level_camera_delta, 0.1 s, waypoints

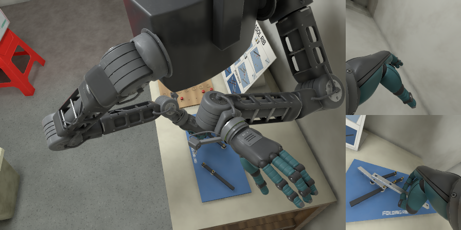R 1 974 567, 3 100 -1, 96 -4 -27, 2, tips 17 34 106, 19 57 108, 6 44 65, -10 41 57. L 148 543 177, 47 55 -69, -31 84 45, 96, tips 15 12 123, 21 -106 124, 4 -106 125, -13 -107 122. Base. Camera 1048, -9 82 57, 99 11 0

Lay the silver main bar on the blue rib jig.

R521500475499509499498t500503499i500496498m500500500r500500500 L500499500500500501500 B500500500
